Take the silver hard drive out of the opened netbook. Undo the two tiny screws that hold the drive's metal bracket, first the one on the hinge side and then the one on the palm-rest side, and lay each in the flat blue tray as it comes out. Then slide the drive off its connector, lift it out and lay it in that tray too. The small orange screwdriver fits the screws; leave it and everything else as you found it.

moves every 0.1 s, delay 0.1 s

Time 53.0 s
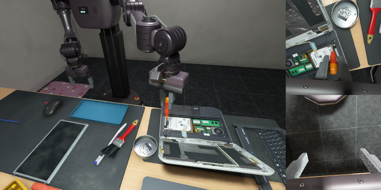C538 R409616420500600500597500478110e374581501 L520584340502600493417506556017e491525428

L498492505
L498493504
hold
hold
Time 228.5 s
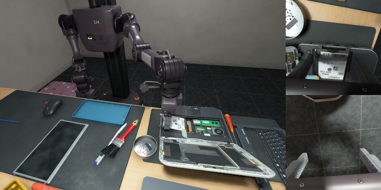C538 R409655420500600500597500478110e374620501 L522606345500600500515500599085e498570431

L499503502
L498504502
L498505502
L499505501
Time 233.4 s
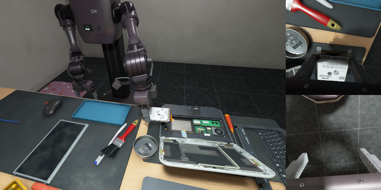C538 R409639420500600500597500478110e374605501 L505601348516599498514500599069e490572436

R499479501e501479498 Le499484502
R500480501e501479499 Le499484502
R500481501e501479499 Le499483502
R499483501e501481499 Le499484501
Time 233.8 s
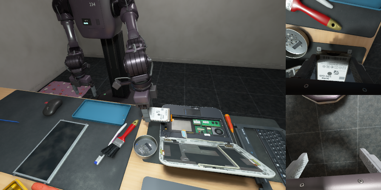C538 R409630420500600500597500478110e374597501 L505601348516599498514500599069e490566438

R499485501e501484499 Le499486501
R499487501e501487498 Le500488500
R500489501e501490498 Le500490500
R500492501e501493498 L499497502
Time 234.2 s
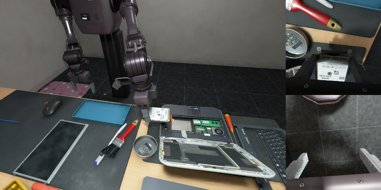C538 R409624420500600500597500478110e374590501 L505601348516599498514500599069e490560439

Re501495499 L499497502
R499498501
hold
hold
L492498504
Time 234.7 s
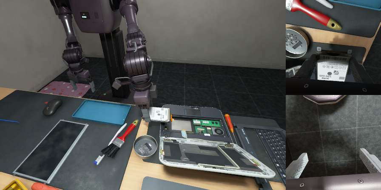C538 R409623420500600500597500478110e374588502 L505601348516599498514500599069e490559439

L482499507499501499500
L468500512500502499500
L458500515500502500500
L452500517500503500500
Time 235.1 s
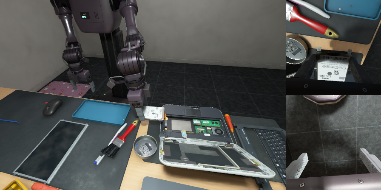C538 R409623420500600500597500478110e374588502 L497601351517599497516500599069e487563442

L450501518500503500500
L449501518500502500500
L449503518500502500500
L449506516500502500500
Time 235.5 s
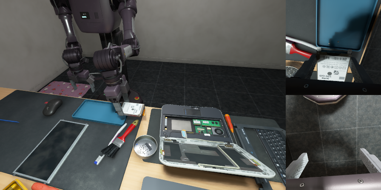C538 R409623420500600500597500478110e374588501 L476602359517599496520500598069e480571448

L450510515
L454513512
L460517510
L472517507
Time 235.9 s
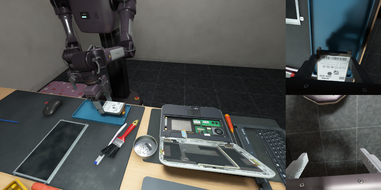C538 R409623420500600500597500478110e374588501 L455607366517598496522500598069e474574452

L483516505
L492512503
L497508502
L499504501
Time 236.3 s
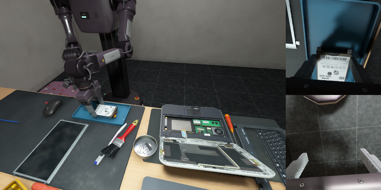C538 R409623420500600500597500478110e374588501 L446614368517599496522500598069e471575453

L500502501
hold
L500500501
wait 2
L500500501500501500513
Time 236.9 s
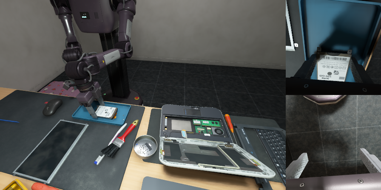C538 R409623420500600500597500478110e374588501 L446616368516599496522500598069e470575453

hold
hold
hold
hold
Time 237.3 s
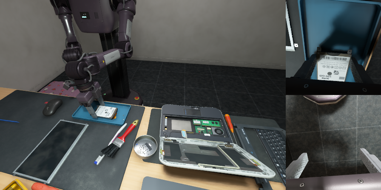C538 R409623420500600500597500478110e374588501 L446616368516599496522500597069e470575453

hold
hold
hold
L500496501
L500492501
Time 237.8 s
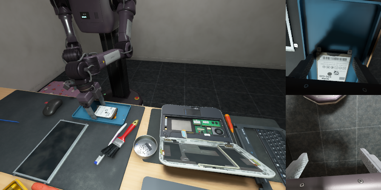C538 R409623420500600500597500478110e374588501 L446616368516599496522500597082e471575453

L500486501
L500481501499500500500
L505476499497500500500
L512474497495500501500
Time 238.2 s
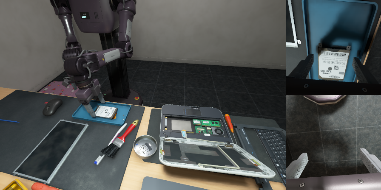C538 R409623420500600500597500478110e374588501 L446611368516599496522501597082e471575453

L521473495493500501500
L527472494490500502500
L531473493489500502500
L529476493490500502500
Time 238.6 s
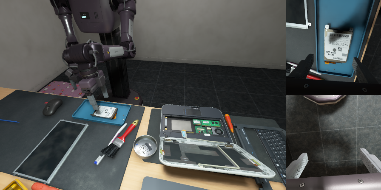C538 R409623420500600500597500478110e374588501 L455599365514598485522512597082e476576454

L522482495492500501500
L513487497494500500500
L506493499497499500500
hold
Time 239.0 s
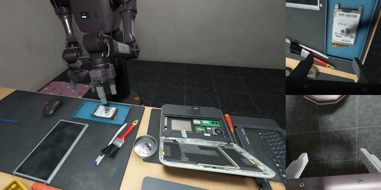C538 R409623420500600500597500478110e374588501 L465591362511596473522524594082e480577456

L499499501500500500500
L499499501
hold
hold
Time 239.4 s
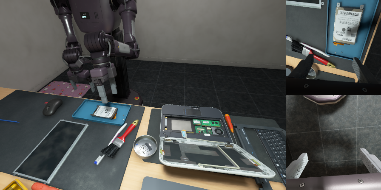C538 R409623420500600500597500478110e374588501 L465591362511595472521525594082e480577456

hold
hold
hold
hold
